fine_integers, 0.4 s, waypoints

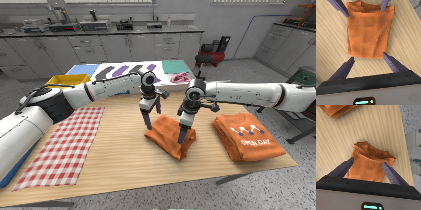R 429 -131 71, -3 0 -100, -92 40 3, 113. L 505 18 73, -6 -11 -99, -92 39 2, 112. Base. Head 0 46. Camera 151 0 550, 70 0 -72, 0 -100 0
42921,-13063,7084,17035,-26060,-202,11294,50473,1834,7315,16670,-25275,837,11214,0,0,0,-14,7982

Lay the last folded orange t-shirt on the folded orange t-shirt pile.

49837,-11622,7852,22615,-21086,-559,11294,48318,5526,8088,22035,-20411,1026,11214,3,7,-1,-15,7976
